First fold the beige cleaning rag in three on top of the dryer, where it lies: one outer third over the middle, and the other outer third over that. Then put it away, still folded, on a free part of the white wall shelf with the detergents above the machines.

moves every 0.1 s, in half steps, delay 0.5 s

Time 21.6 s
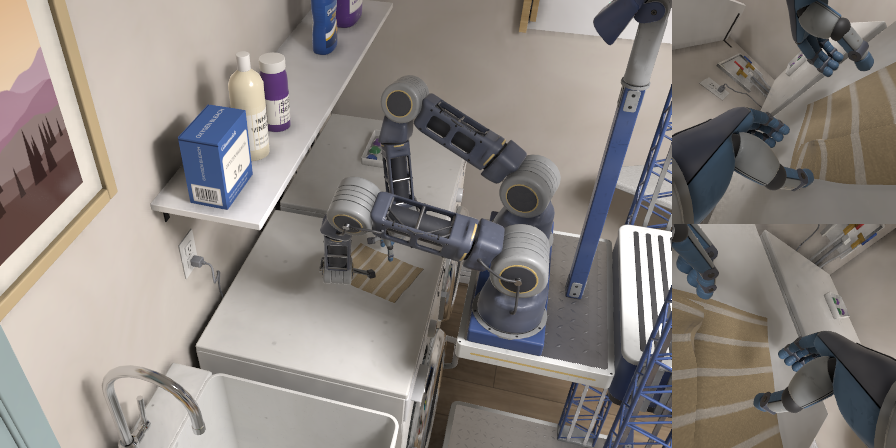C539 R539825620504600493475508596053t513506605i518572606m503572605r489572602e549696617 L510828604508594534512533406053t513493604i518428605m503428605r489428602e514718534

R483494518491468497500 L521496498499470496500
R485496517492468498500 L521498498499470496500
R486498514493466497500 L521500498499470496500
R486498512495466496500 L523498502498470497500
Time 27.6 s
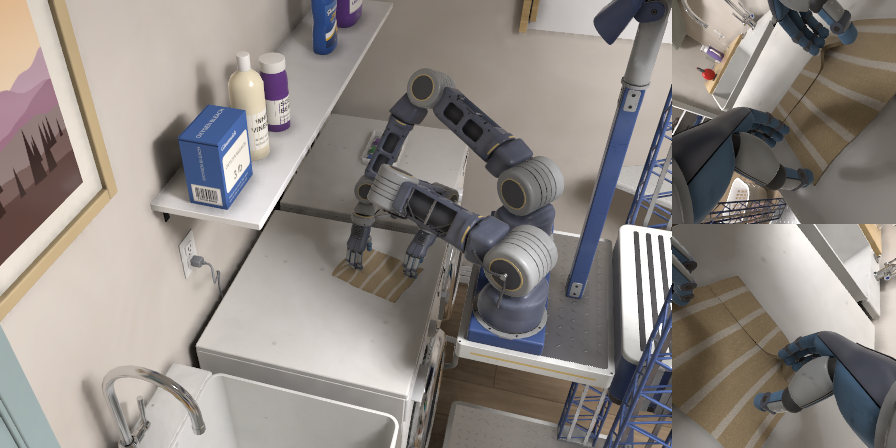C539 R523830614515596523454527415053t513506605i518572606m503572605r489572602e565708641 L559832607501600499560500580053t513493604i518428605m503428605r489428602e538738575

R501482504498500501500
R499470513493500504500
R495476529487500509500
R493492548482500512500
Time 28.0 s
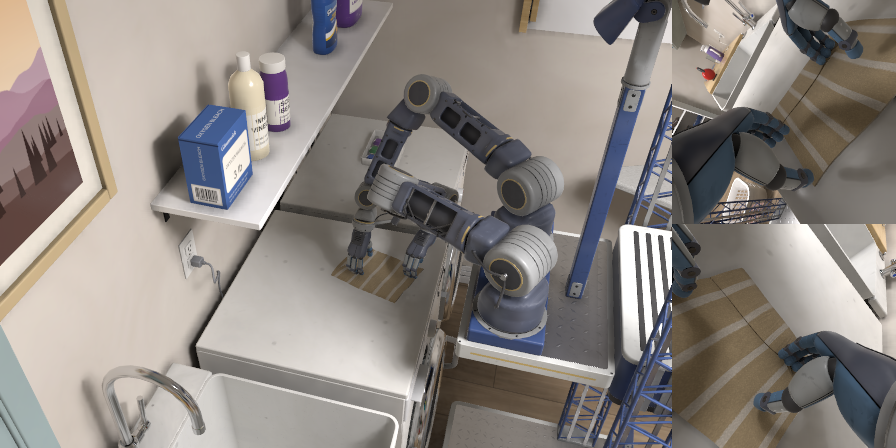C539 R523834614515596523454527415053t513506605i518572606m503572605r489572602e564712641 L559832607501600499560500580053t513493604i518428605m503428605r489428602e538738575

R491502559480500513500
R489506560480502513500
R491506552483502511500
R494504542487500509500
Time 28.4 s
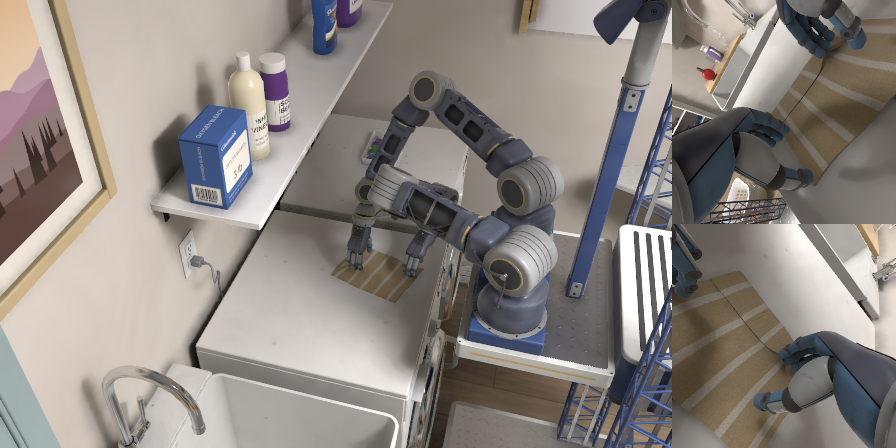C539 R522830618512598518453521414053t513506605i518572606m503572605r489572602e571713647 L559832607501600499560500580053t513493604i518428605m503428605r489428602e538738575

R498502523492500506500
hold
hold
R501498497
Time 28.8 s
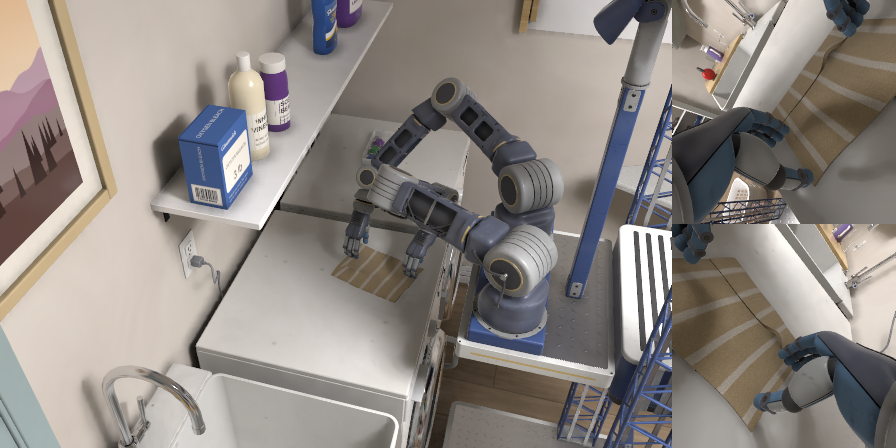C539 R519832631502600502452503412053t513506605i518572606m503572605r489572602e587728658 L559832607501600499560500580053t513493604i518428605m503428605r489428602e538738575

R501500497 L501500497
R501508497 L499508498e498514497
R501518497503498501500 L498518497501500502500
R501522497 L498522497
R501520497 L498522497503500501500
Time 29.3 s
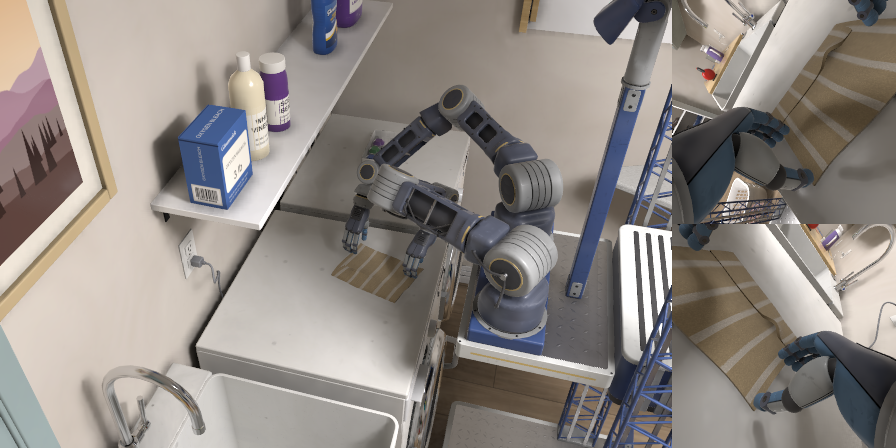C539 R519832633500600499452499412053t513506605i518572606m503572605r489572602e590732659 L559832608501600499560500580053t513493604i518428605m503428605r489428602e538738575

R502510499 L499512498
hold
hold
hold
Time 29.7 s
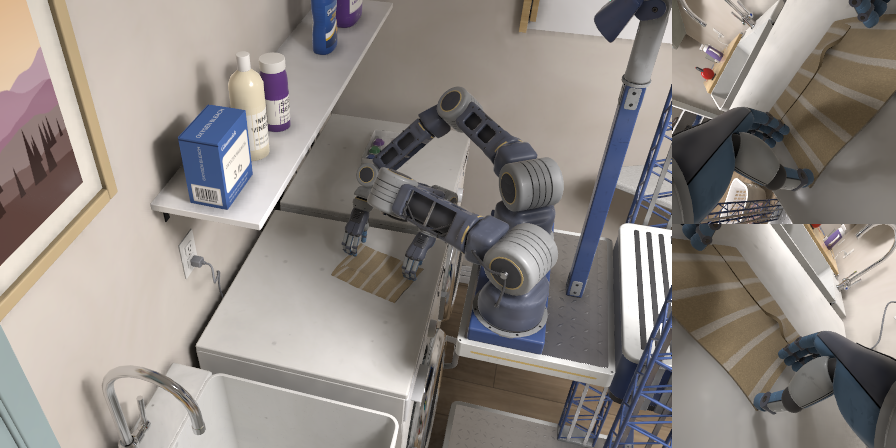C539 R519836633500600500452500412053t513506605i518572606m503572605r489572602e589734659 L558835607500600500560500580053t513493604i518428605m503428605r489428602e538741575

R501500497 L502500499
R501502497 L502502499
L501504497
R503502498 L501504497
L502504499
R502504499 Lm501500501
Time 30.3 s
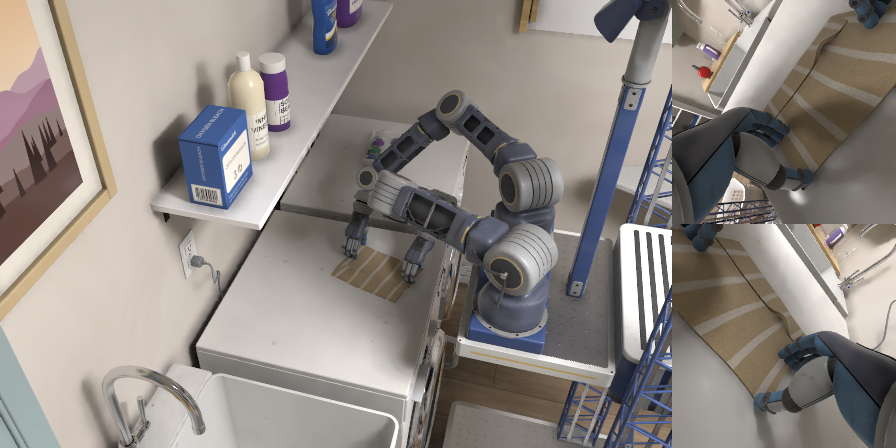C539 R519837633500600500452500412053t513506605i518572606m503572605r489572602e589736659 L558837607500600501560500580053t513493604i518428605m503428605r489428602e538742574

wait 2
Rt500504499i500496499m500495500r500495500 Lt500494500i500505500m500505500r500505500
Rt500504500i500496500
Rt500504500i500495500m500495500r500495500 Li500505500r500505500
Rt500505500i500495500m500495500r500495500 Lt500495500i500505500m500505500r500505500
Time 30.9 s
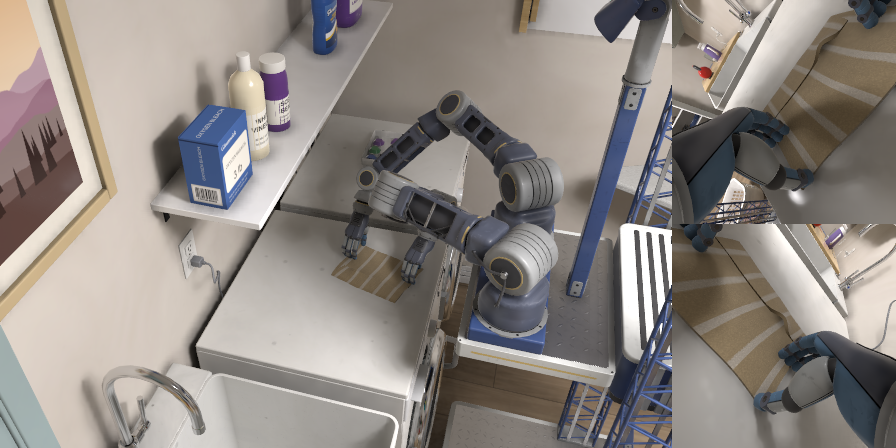C539 R519837633500600500452500412053t513506605i518572606m504572605r489572602e589736659 L558837607500600500560500580053t513493604i518428605m503428605r489428602e538742575

Ri500495500m500495500r500495500 Li500505500r500505500
Rt500504500i500495500m500495500r500495500 Lt500496500i500505500m500504500r500505500
Rt500504500i500495500m500496500r500494500 Lt500496500i500505500m500504500r500505500
Rt500504500i500495500m500496500r500494500 Lt500496500i500505500m500504500r500505500
Rt500505500i500495500m500496500r500494500 Lt500496500i500505500m500504500r500504500
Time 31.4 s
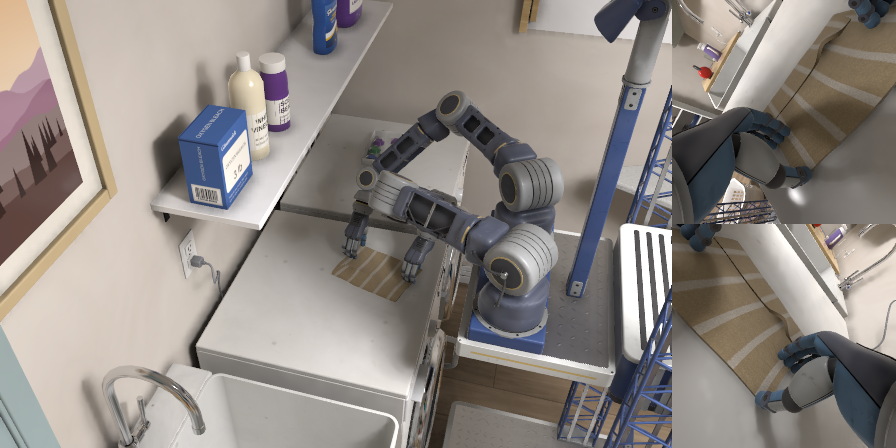C539 R519837633500600500452500412046t513510605i518569605m504568605r490567602e589736658 L558837607500600500560500580045t512489604i518431605m503432605r489433602e538742575

Rt500505500i500495500m500496500r500494500 Lt500501500m500504500r500504500
Rt500505500i500495500m500496500r500494500 Li500505500m500504500r500504500
Rt500505500i500495500m500496500r500494500 Li500499500m500504500r500504500
Rt500505500i500495500m500496500r500494500 Li500499500m500504500r500504500
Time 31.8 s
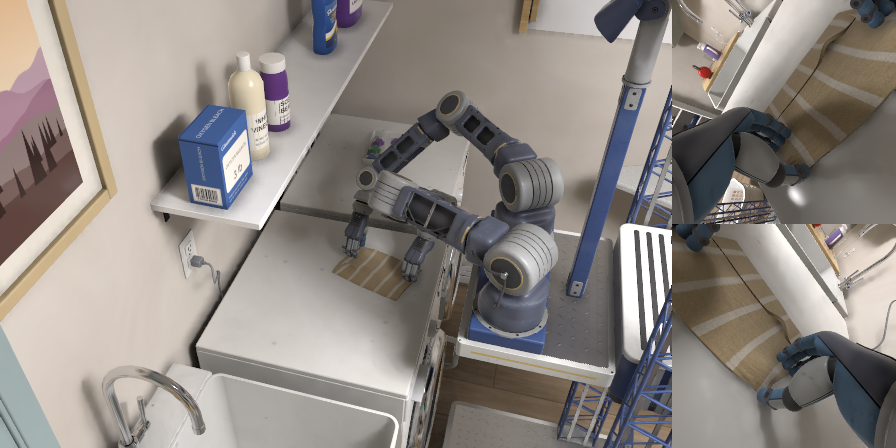C539 R519837633500600500452500412038t513513605i518564605m504563605r490560602e589736659 L558837607500600500560500580037t512486604i518435605m503437605r489440602e538742575

Rt500505500i500495500m500498500r500494500 Lm500504500r500504500
Rt500506500i500495500m500502500r500494500 Lm500504500r500504500
Rt500506500i500495500r500494499 Lm500504500r500505500
Rt500506500i500495500r500494499 Lm500504500r500505500
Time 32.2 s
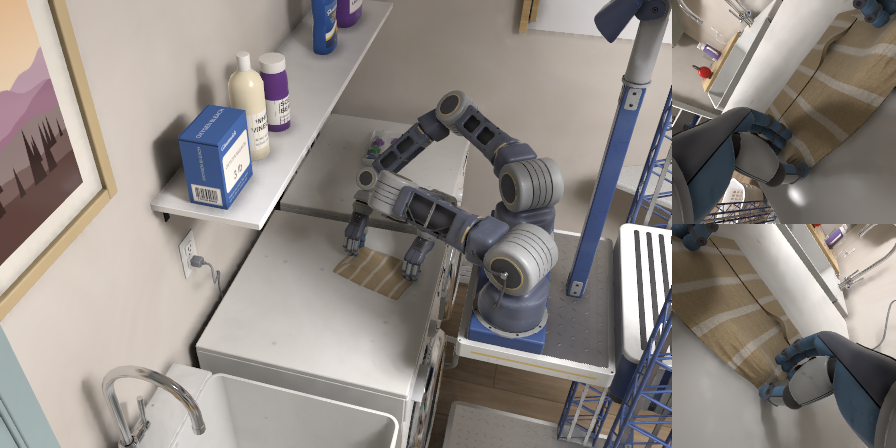C539 R519837633500600500452500412029t513518605i518559605m504559605r490552603e589736658 L558837607499600500560500580033t512485604i518438605m503441605r489445602e538742575

Rt500506500i500495500r500494500 Lm500504500r500505500
Rt500506500i500495500 L503506498m500504500r500505500
Rt500506500i500494500 Lt501492499i500503500m500501500r500496500
R504504499t499507499i500493499 L503504498t502475494i500512498m500506498r500492500
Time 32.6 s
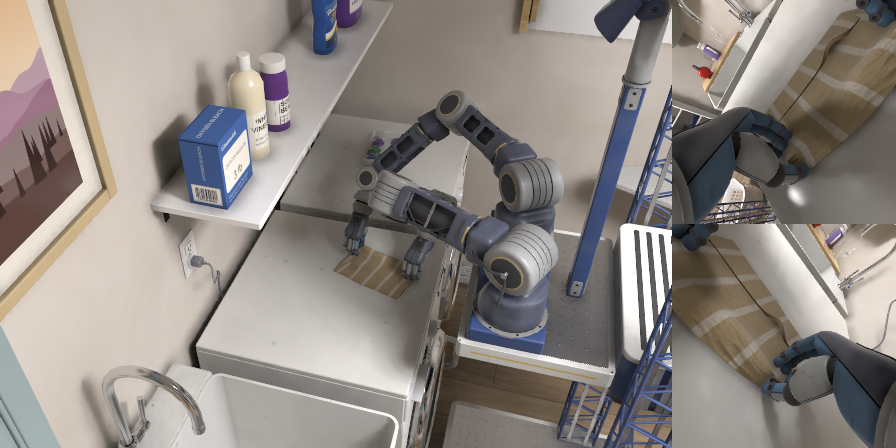C539 R519837633500600500452500412019t513524605i518553605m504558605r489544602e588736658 L558837607500600500560500580031t512485604i518439605m503445605r489451602e538742575

Rt500507499i500493499 Lt505461485i500520494m500510496r500493500
Rt500507499i500494499 Lt505463481i499523492m500513495r500499500
Ri500499499 Lt503476486i499517493m501511496r500504500
Rt501510497i499493498m500498500r500507500 L502502499m501512496
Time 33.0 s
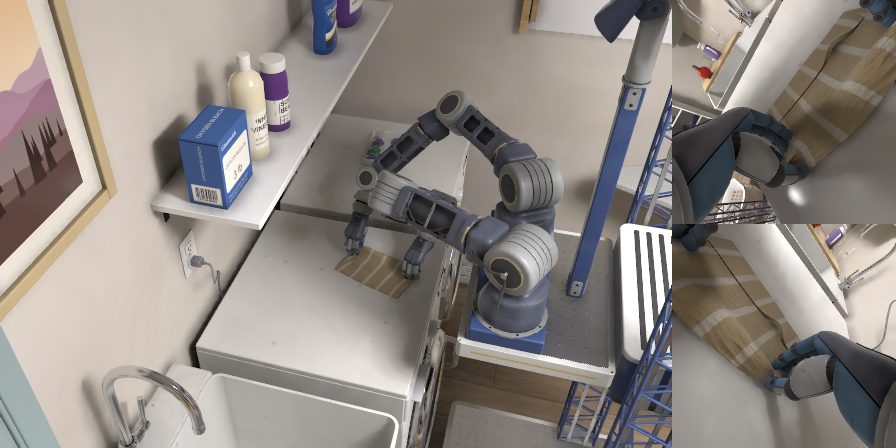C539 R519837633500600500452500412012t513529605i518549606m504559605r489539603e588736658 L557837607500600500560500580030t512486604i517439605m504447605r489456602e538742575

Rt503526487i498483493m500493498 L503504498t504477486i501518492m501512495r500504500
Rt506538475i497475487m500488496 Lt504476485i501519492m500513495r500504500
Rt507542471i497472485m500489496r500502500 Lt504475485
Ri497472484 Lt504474484i501520491m500514494r500503500
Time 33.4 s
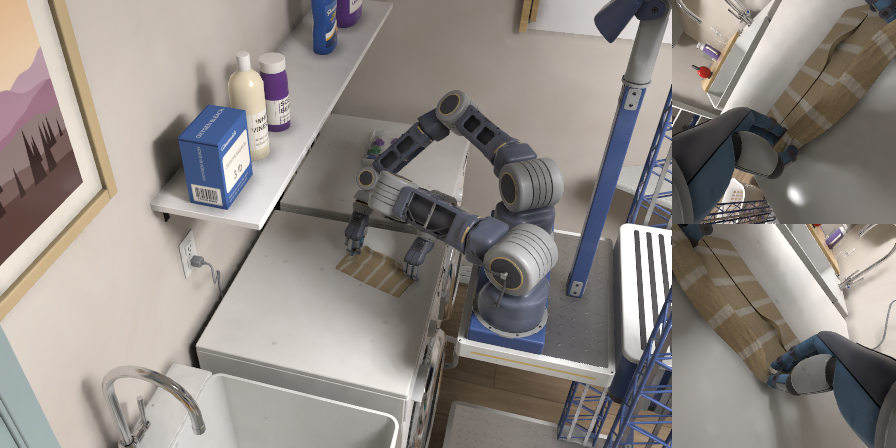C539 R519837633500600500452500412007t512533605i518546606m504559605r489538602e589736659 L558838607500600501560500580000t514462599i517451603m503453603r489449602e538742575

Rr500499500 L503504498t504473483i498521490m501514494r500503500
Ri497471484
Lm499515493
Lt503472482i498521489
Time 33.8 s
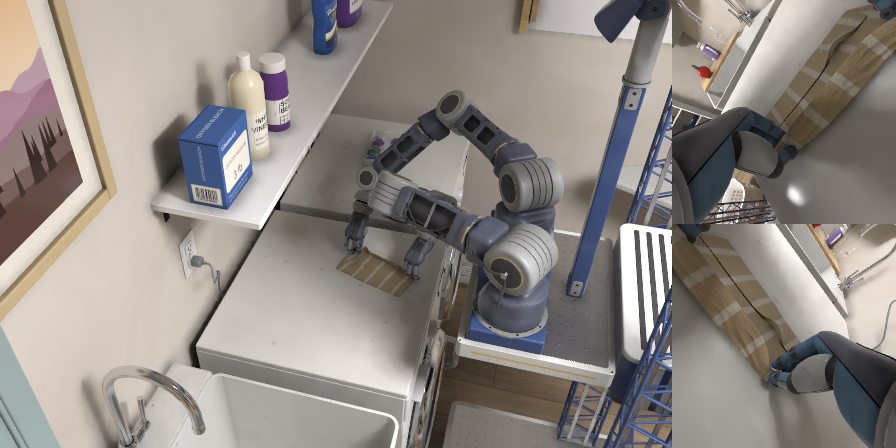C539 R519837633500600500452500412001t512535605i518546606m504553603r489545602e589736659 L558838607500600501560500580000t514462600i517451604m503454604r489455602e538742575

Rt508541471m500492497 Lr500501500
Li498522489m501515492
hold
R501504497 L502506496r500501500
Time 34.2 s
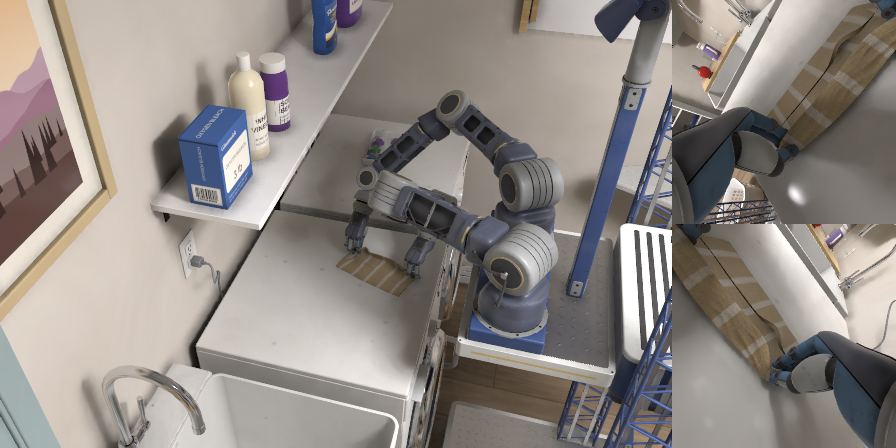C539 R519837633500600500452500412001t512536605i518546606m503552603r489544602e589736659 L558837607500600500560500580000t515462600i519452604m505455605r489458602e538742575

R499496496502500499500 L501498494502498499500t504471481m502515493
R498488494505500497500 L501488490503498498500
R496480491505502497500t508542471r500499500 L497480488505500497500i499523488m502516492r500501500
R492476488506502498500i497470483 L497476488507500496500t504470480r500502500
R490480485509500496500 L495478484508500494500i499524488
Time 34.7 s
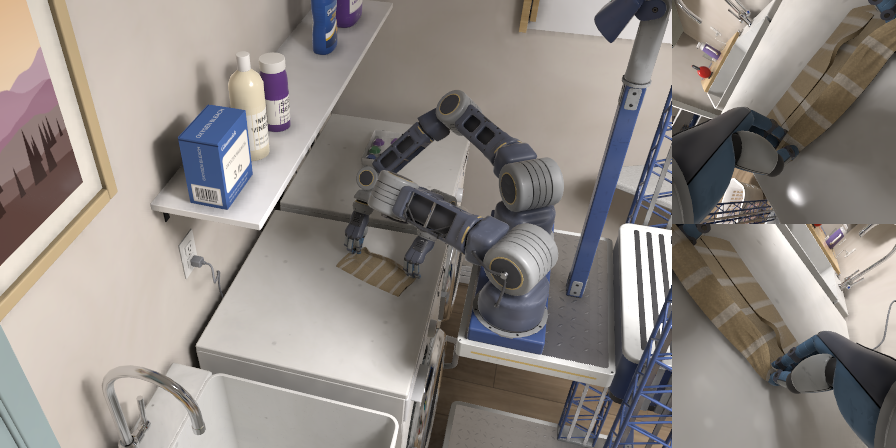C539 R519837633500600500452500412000t512536605i518546606m503552603r489544602e588736658 L558837608500600501560500580000t514462601i517452604m502456605r489459602e538742575

R489484483510500493500t507542471i496469483 L491484479508500494500m501516490
R488484482508500494500 L490486478508500494500t504470479m501517490
R488486482508500494500m501493497 L490490478508500494500t504469479
R493492486t507542471 L496492486m501517490
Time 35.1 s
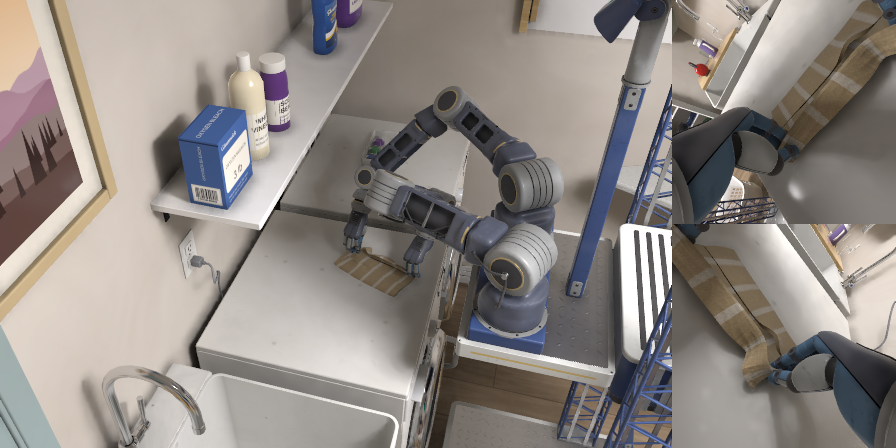C539 R518834631502600504452505412000t512537604i518547607m503550603r489543602e586730657 L557834606502600504559495581000t515462601i517452605m503456606r489460602e535738571

hold
Li499524487
Lt504469479i499524487
hold
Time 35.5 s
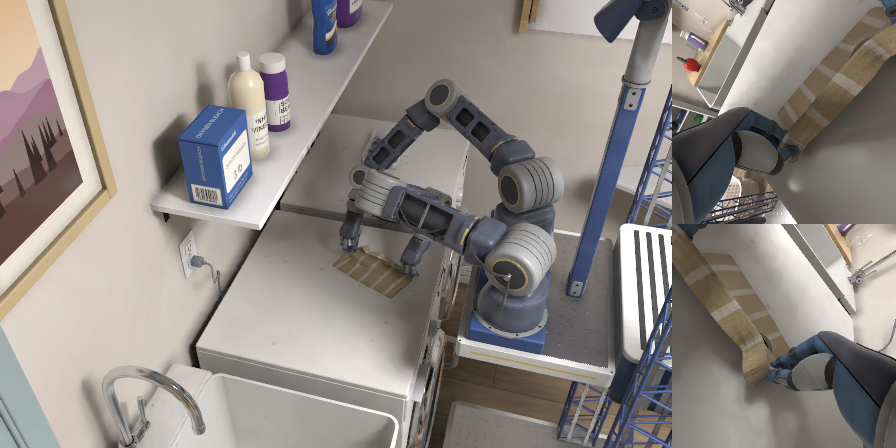C539 R515831628507599511453513413000t513537605i519547607m503551603r489543602e578723653 L555831602507599511559487580000t515462601i517453605m504456607r489461602e529734565

Lm502518490
hold
hold
Lt504469478i499525487
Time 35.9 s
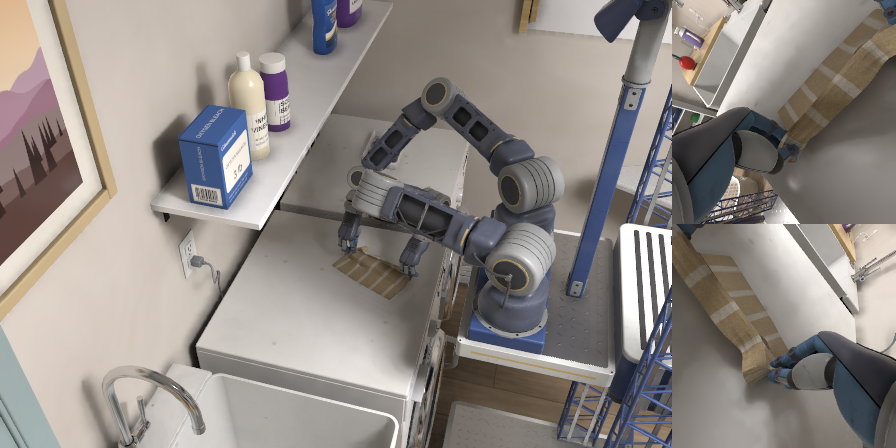C539 R515831627507599511453514413000t513537605i519547607m504551603r489543602e577722653 L554831601507599511559487580000t515461601i517452605m503456607r489461602e528734564

L502498499502500499500
R499496498505502497500e499502498 L501490497505502497500e487498484
R497494499510502493500e471476478 L498482494510504493500t504468478m503518489
R496494498514504493500 L494482492513506491500
R493494497518506491500 L490486488515508490500
R493496497515508490500 L486492486515508490500
R493496497513508491500 L485496484515508490500i499526486
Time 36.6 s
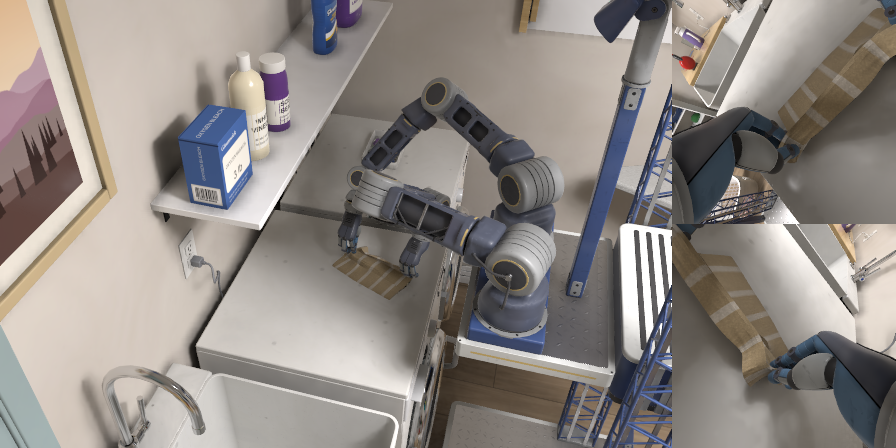C539 R515831627508599512452514413000t513537605i519547607m504551603r489543602e577722653 L554831601508599512559486580000t515462601i517453605m503457607r489461602e527733563

R494498499513508491500 L485500484512508490500
R493498497513506491500 L486500486511506491500
R496496498508504494500 L492498491507504496500
hold
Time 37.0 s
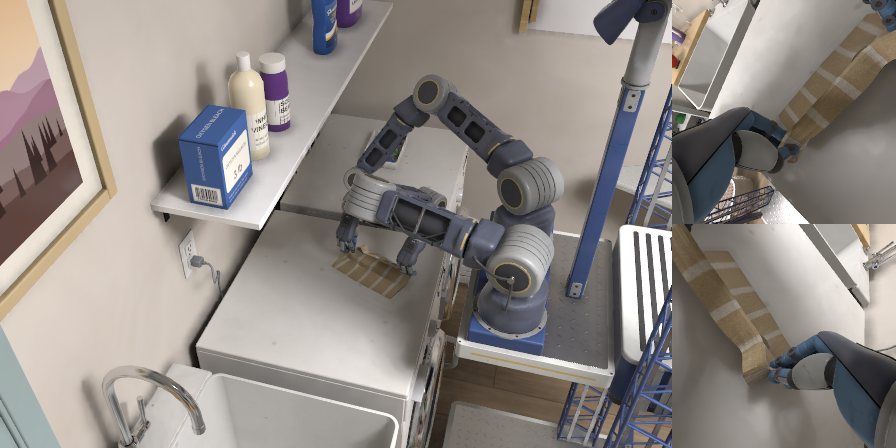C539 R514830627515596522451527417000t513537605i519547607m504551604r489543602e567714645 L553827600515596522561474575000t516461602i517452606m502457607r489461602e522730554

hold
R500498500
hold
R496500498498502501500 L496500493
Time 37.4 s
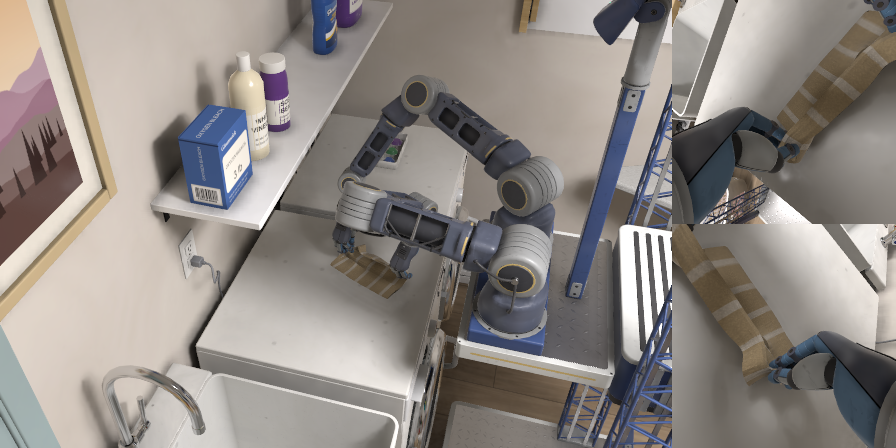C539 R513829627523593530449537423000t513538605i519548607m504551604r489543602e560710638 L549827597523593529562463569000t516461602i517452606m502457607r489461602e517729546

R491502494497502502500 L488502489497502502500
R488504493494502506500 L487504487496504505500
R491506494493504507500 L488504489494504506500
R492508496489504509500 L489508491489502509500
R493512497486502512500 L493514493484502513500
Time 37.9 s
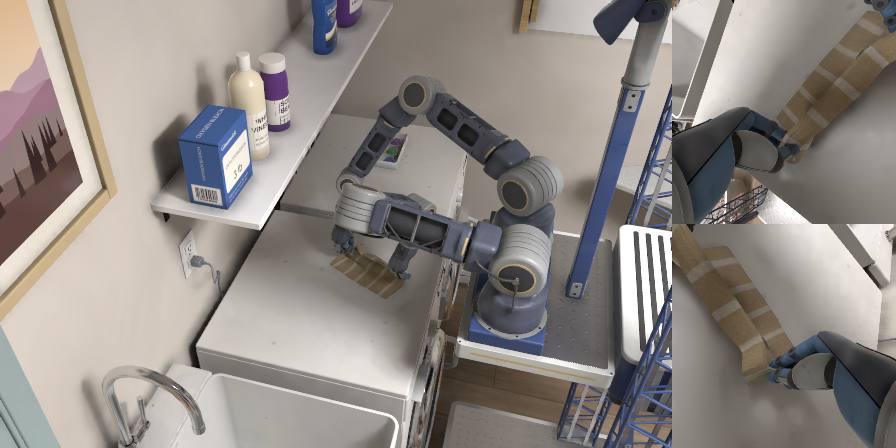C539 R512829627523593529448537423000t513538605i519548607m504551604r489543602e560711638 L548827597523593529563463568000t516461602i517452606m502457607r489461602e517729545

R496514498483502514500 L497516495483502514500e517516537
R497512499484502515500 L498516497483502514500m503518489e520518537
R500508500489500512500 L500510500489502509500t501478487i499517491m502510493r500494501e513514527
L502502499496500505500t498502499i500498498m501490499r499483502
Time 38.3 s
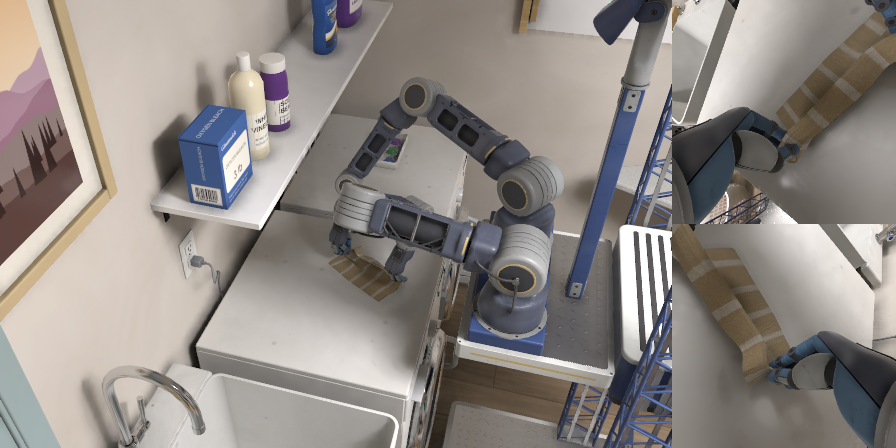C539 R510831626520595524445532423000t513538605i519548607m504551604r489543602e563715641 L545828595520595525565468568000t516461602i517452606m502457607r489461602e518728547

Lt496523503i499483500m500478500r499474501
R502502496 Lt495528503i498481500m500481498r500479499
Lt497525502i499484500m500485498r501489498
Lt499511500i500494500m500494498r501495499
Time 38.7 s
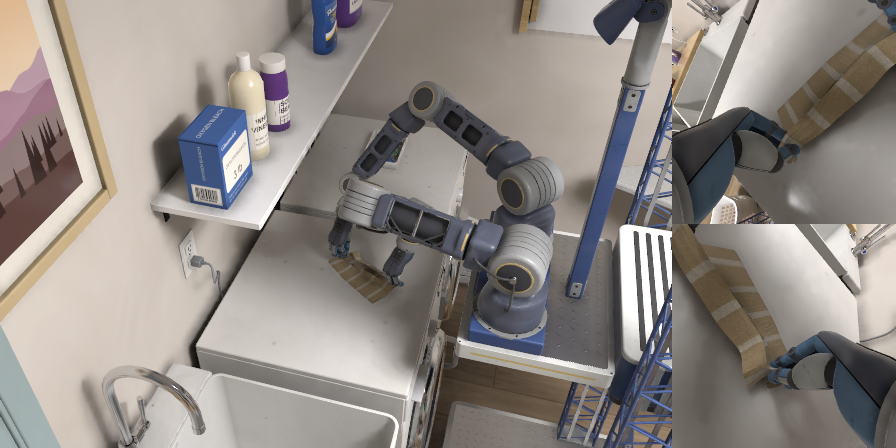C539 R509834625510599512442516420000t513537605i519547607m504551604r489543602e571724649 L544833594511599512569484570000t517462602i519453605m503456608r489460602e521732554

Lt500502500m500498499
hold
Ri495467482
L502498499
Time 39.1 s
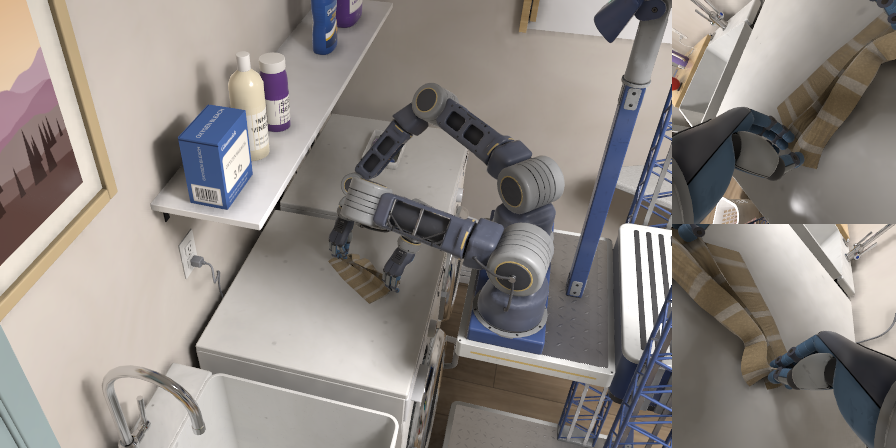C539 R509834625509599512442515420000t513538605i519548607m504550603r489543602e571724649 L544833594510599512569484571033t513483605i518436605m503437606r488436603e522732555

L503498501
R502498499 L504498502
L507498503
L507498503
L507498503
L507496503
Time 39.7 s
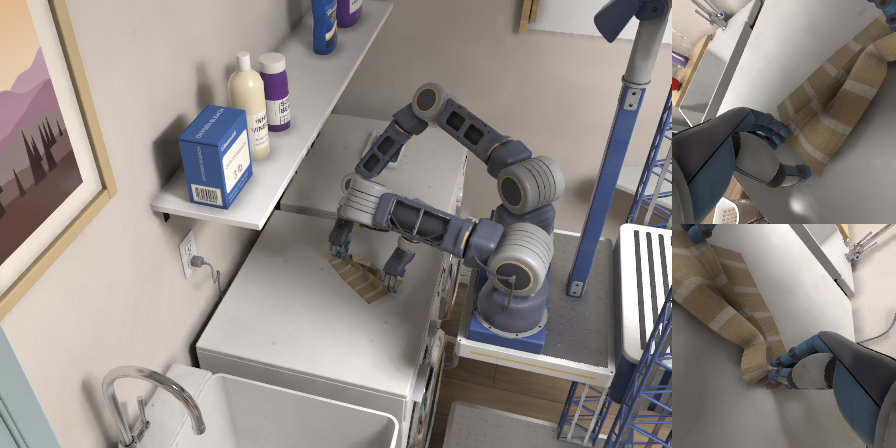C539 R509834625509599512442515420000t513538605i519548607m504550603r489543602e571724649 L544832594510599512569484571042t513488605i518433605m503433605r489433602e522732555

L507496503
L505498504
L505498504
L507498503
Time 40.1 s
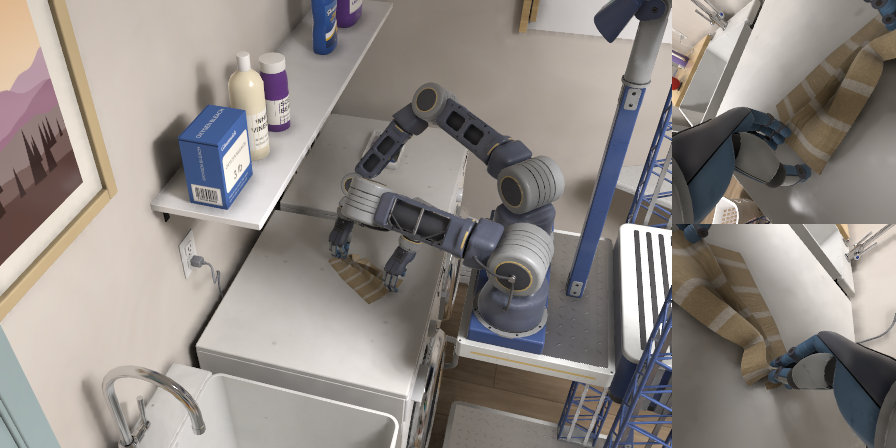C539 R509834625509599512442515420000t513538605i519548607m504550603r489543602e571724649 L545832595510599512569484571042t513488605i518433605m503433605r489433602e522732556

L507498503
L507496503
L505496504
L505498504
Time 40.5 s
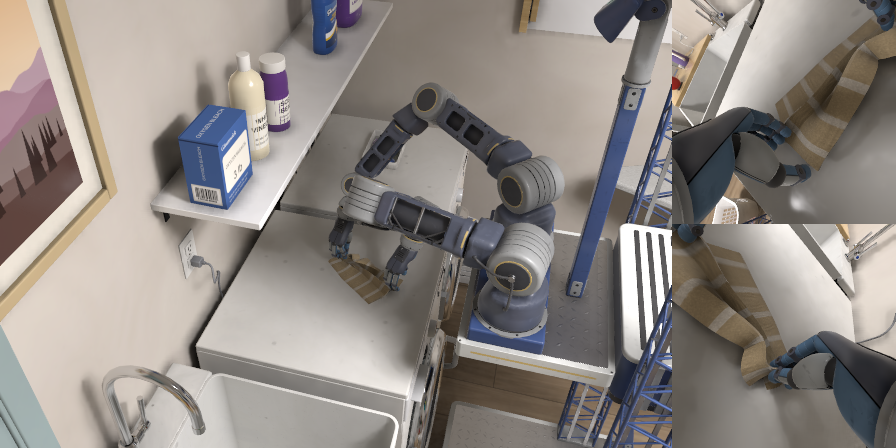C539 R509834625509599512442515420000t513538605i519548607m504550603r489543602e571724649 L546832596510599512569484571042t513488605i518433605m503433605r489433602e523732557

hold
hold
hold
R505486504500504500500 L504496499498504501500t500506500i500495500m500495500r500494500
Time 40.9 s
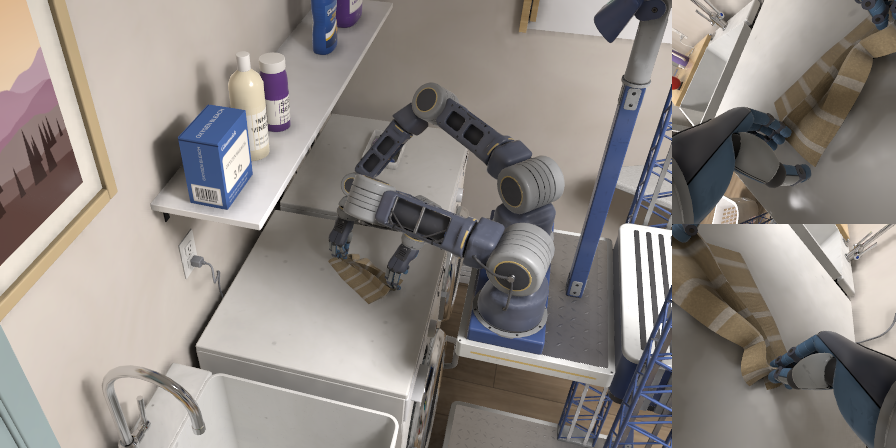C539 R509834625509599512442515420000t513538605i519548607m504550603r489543602e571724649 L547832597510599512569484571042t513488605i518433605m503433605r489433602e524732558

R510476508498510501500 L506494501495510503500
R514472510497512502500 L507492503493514507500
R519474514495512503500t510538473 L507492503493514507500
R524482518494514506500i496473484r500499500 L508494502494514506500
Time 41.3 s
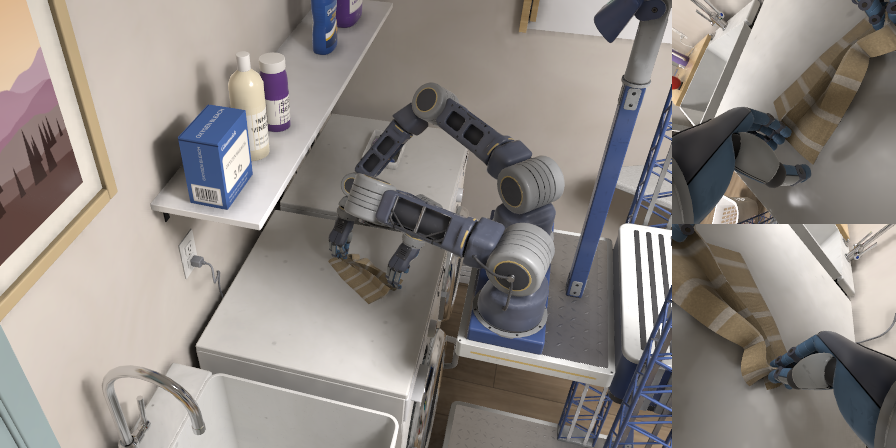C539 R509834625509599512442515420000t513538605i519548607m504550603r489543602e571724649 L547832597510599512569484571042t513488605i518433605m503433605r489433602e524732558

R526492521494516506500t513535475m500488495 L506498501494512506500
R527502523493516507500t513530479i498485490r501492496 L507500503496512505500
R526508521494516509500t512525481 L507500503496512505500
R525514520496514508500t512524482 L505500504496512505500
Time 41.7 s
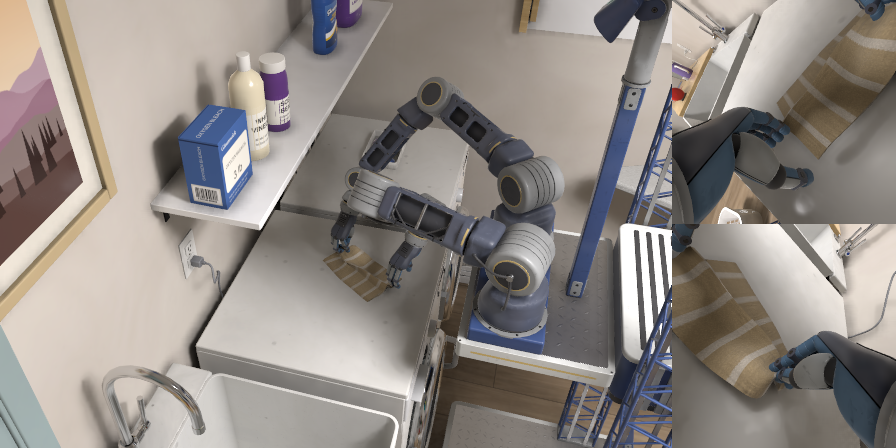C539 R511829628509599509435512425000t505544602i518538604m504554605r489544603e576719651 L548831598507600507576490565052t512493605i518429605m503428605r489428602e527731562

R524516518496510505500m501483493r501499500 L505500504496512505500
R519518514496508505500 L504502502498510504500e508506509
R514518510498508504500t512523482i499489492r500501501 L504502502498508504500
R509510503t509509494i500501500m500490496r499509503 L503498501499506503500
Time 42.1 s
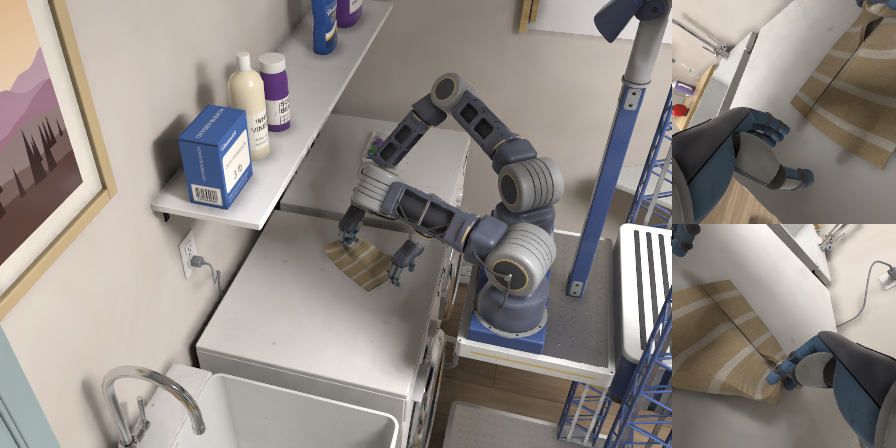C539 R517829633504600503426505433000t506554598i516529600m503559606r490538600e586722657 L549831599504600503582496557052t512493605i518428605m503428605r489427602e529730565

Rt506482505i502526507m500503498r499520503
Rt505459507i502537506m500512499r499532502
Rt504453507i502536504m500512499r500527500 L502500499
Rt509451503i499531501m500511500r501519498
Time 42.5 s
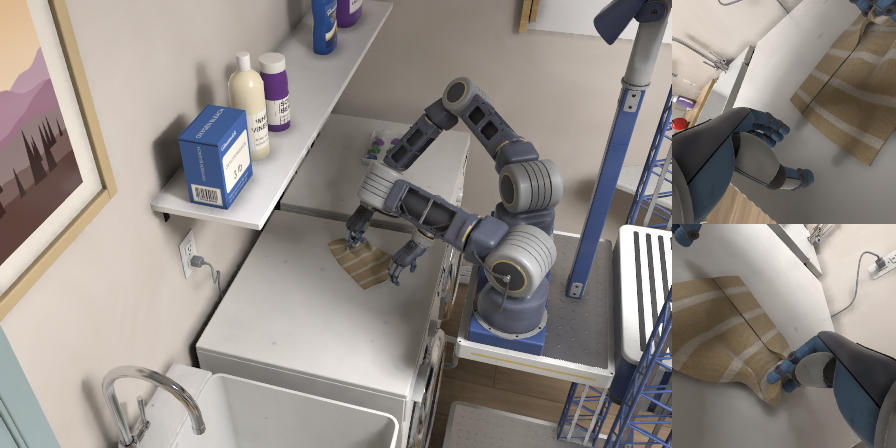C539 R520834636501600500421501438000t506554598i516529599m504559606r491537600e594727660 L550832600501600500586499551052t512493605i518428605m503428605r489427602e531731568

Rt505474498i498517498r501511498
Rt502495499i499505499m500501500
Rt500505501i500499500m500499500
Rm499498500r500501500
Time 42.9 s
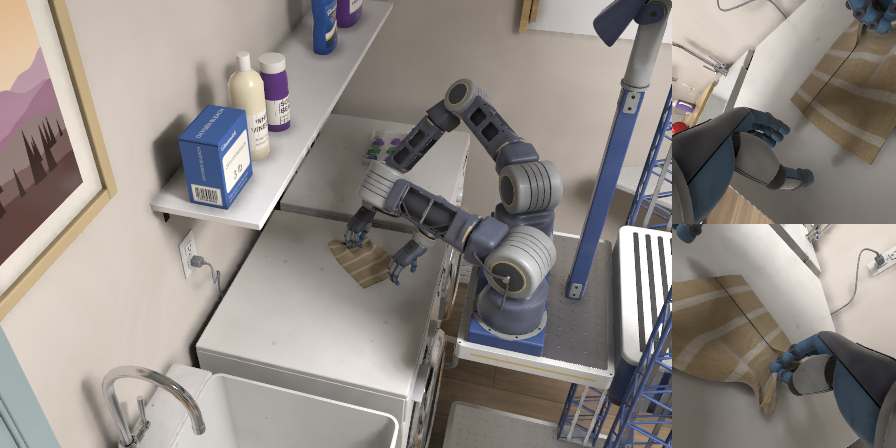C539 R521834636501600500421501439028t509524604i519560606m504569605r489566603e594728660 L550831600500600500587500550052t512493605i518428605m503428605r489427602e532731568

Rt499503501m499498500r499500500
Rt499502500m499498500r499499500
Rm500498500r500498500
Rm500498500
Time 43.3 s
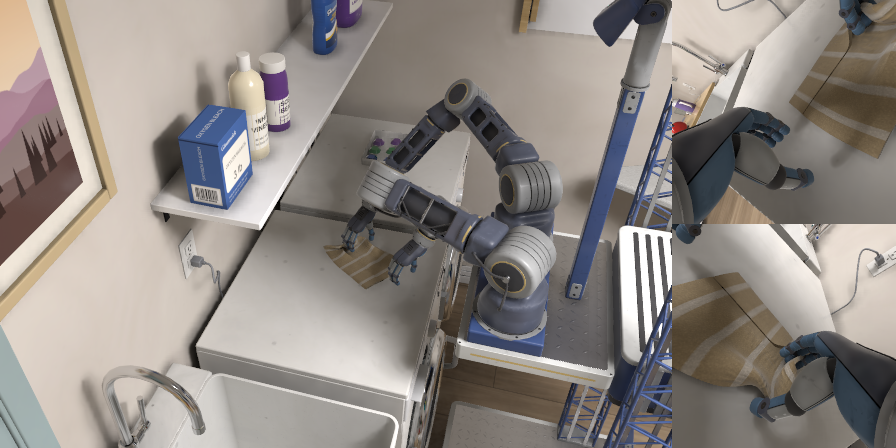C539 R521834636501600500421501439058t514503604i517574605m504574605r490576601e594727660 L550831600500600500587500550052t512493605i518428605m503428605r489427602e532731568

Rr500498501
Rr500498501
hold
R503496501m500501500
R504496499
R506494501
R506494501
R506494501
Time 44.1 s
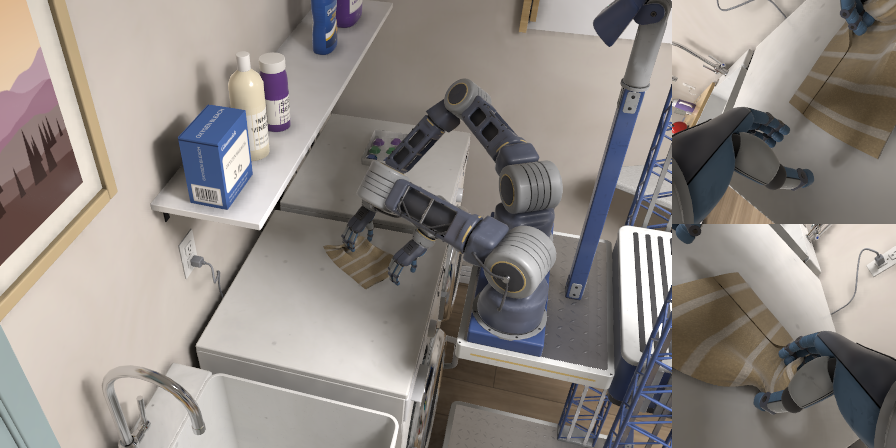C539 R521834636501600500421501439052t513507605i518572605m503571605r489573602e594727660 L550831600500600500587500550052t512493605i518428605m503428605r489427602e532731568

R506494501
R506492501
R506494501
R506494501
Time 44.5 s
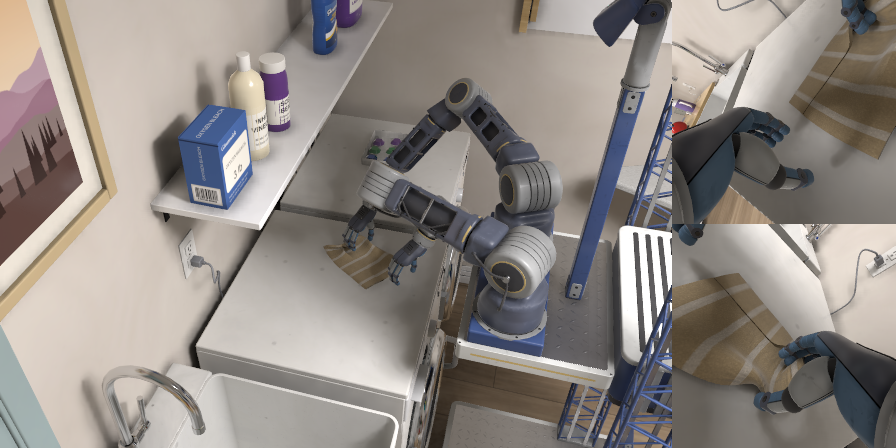C539 R522833637501600500421501439053t513507605i518572605m503572605r489573602e595727660 L550831600500600500587500550052t512493605i518428605m503428605r489427602e532731568

R506494501
R506494501
R507494500
hold
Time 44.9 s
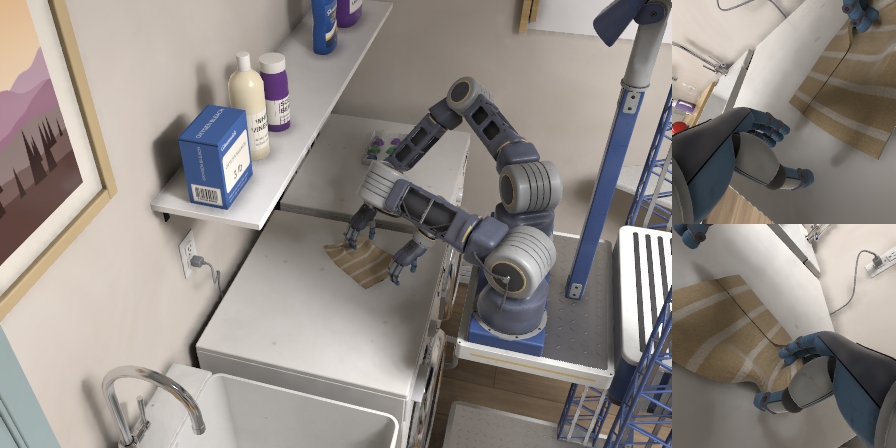C539 R522832637501600500421501439053t513507605i518572605m503572605r489573602e596726660 L550831600500600500587500550052t512493605i518428605m503428605r489427602e532731568

hold
hold
R498496501492500496500 L492500510
R496494505485500491500 L484500523
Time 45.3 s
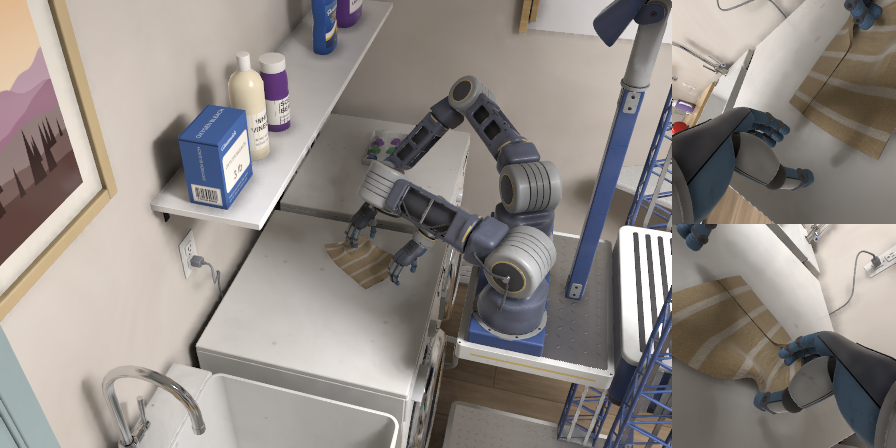C539 R524832638501600500421501439053t513507605i518572605m503572605r489573602e597725660 L550831600500600500587500550052t512493605i518428605m503428605r489427602e532731568

R496494508480500487500 L478500529
R496494508476500485500 L476502533
R496494508476500485500 L475502535
R494494506476500485500 L475502535500500500500e503514505
R494494509476500485500 L477506530
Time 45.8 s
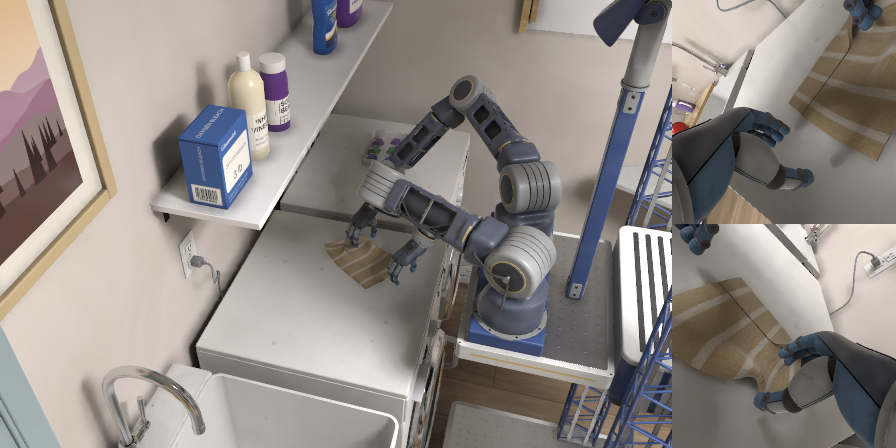C539 R523831638504600495421500439053t513507605i518572605m503572605r489573602e597727661 L548832602500600500587500550052t512493605i518428605m503428605r489427602e532731568

R495494511478500485500 L479510526
R494496509481500486500 L484512520500500500500
R494494509482500488500 L489516512
R496496505487500492500 L494518506
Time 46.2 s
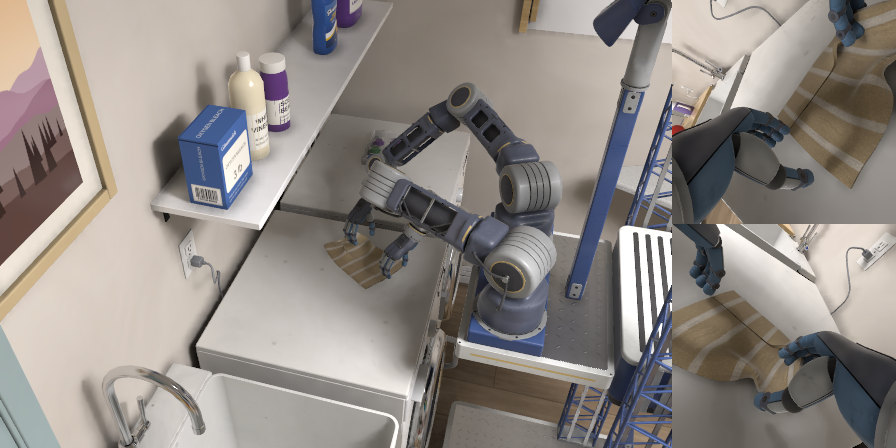C539 R522830640516596476421498439053t513507605i518572605m503572605r489573602e594734660 L542832610500600500587500550052t512493605i518428605m503428605r489427602e533733570

R499498503492500496500 L498514504
R500498500 L500508500
L502502496
R500492500 L508502490500502500500
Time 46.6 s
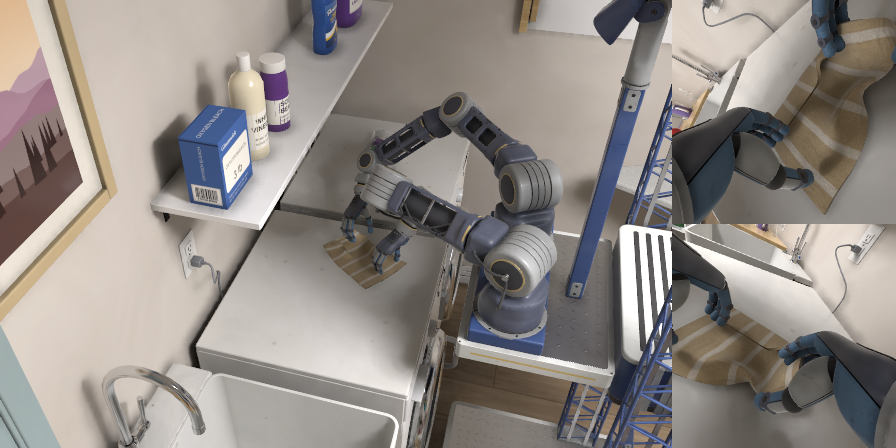C539 R521829641525590463421497439053t513507605i518572605m503572605r489573602e589740659 L539835615500600500586500550052t512493605i518428605m503428605r489427602e534736571

R499488503 L512502482m500499501
R498486504 L516502477500504500500i499499500
R498486504 L517502475
R498484504 L517502475500504500500
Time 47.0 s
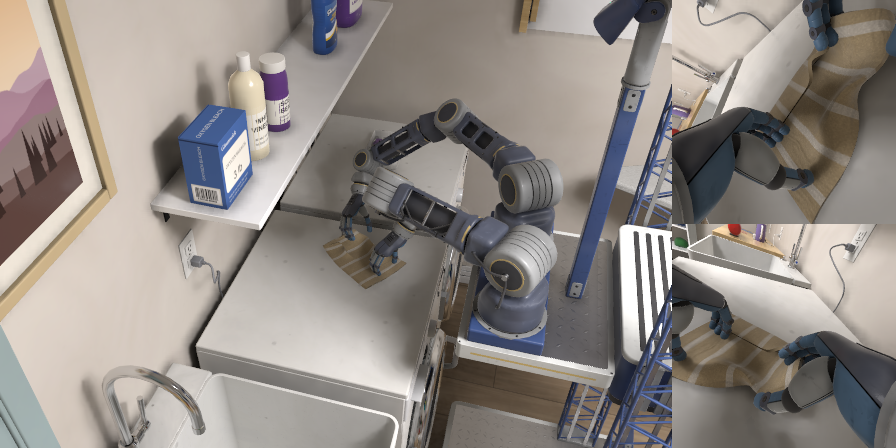C539 R521829642527587458421496439053t513507605i518572605m503572605r489573602e588742658 L538837616500600500586500550053t512494604i518428605m503428605r489427602e535738572

R496484505500500500500 L518502476
R496484505 L518502476499504498500t499500500
R496486505 L517502475t498500500i500501500
R498486504 L515502476502502499500
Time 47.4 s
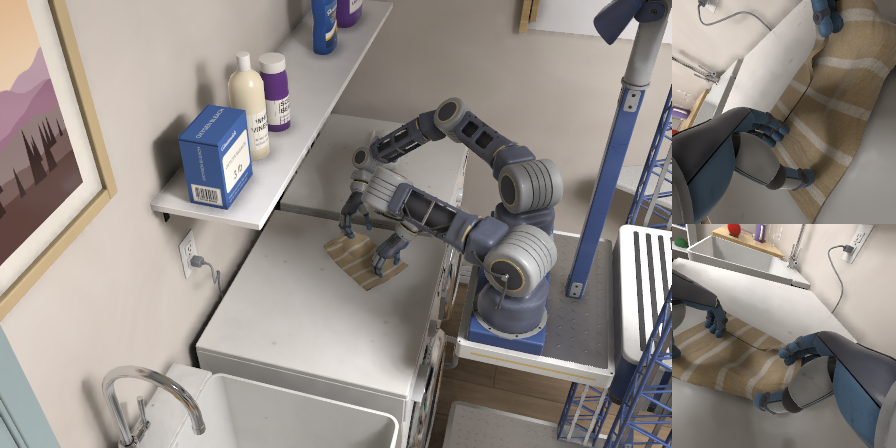C539 R520827643527587458421496439053t513507605i518572605m503572605r489573602e587741658 L540837613500600500588500548053t513494604i518428605m504428605r489427602e534736571

R498488504 L515502478502504499500
R499492503 L509502485
L504502492
hold
